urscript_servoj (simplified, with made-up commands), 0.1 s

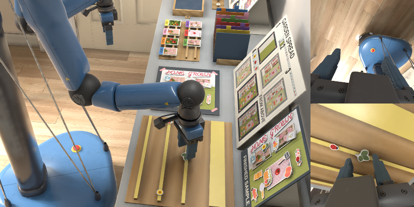R joints 29 10 97 0 -107 -39, 444 -418 45, 0 1 -100, 17 -98 -1, 45. L joints 19 -19 125 0 -107 -19, 301 290 36, 0 0 -100, 0 -100 0, 94. Torso joints 650. Base. Camera 168 -1175 953, 17 72 -67, 97 -23 0
right: servoj([0.5106, 0.1812, 1.6902, 0.0070, -1.8713, -0.6843])
right: rq_move(133)
left: servoj([0.3251, -0.3286, 2.1877, 0.0000, -1.8594, -0.3251])
left: rq_move(0)
set_torso([0.650])
set_base([0.000, 0.000, 0.0000])

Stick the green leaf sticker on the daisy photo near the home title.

right: servoj([0.5066, 0.1804, 1.6799, 0.0011, -1.8591, -0.6809])
set_base([0.000, 0.000, 0.0003])
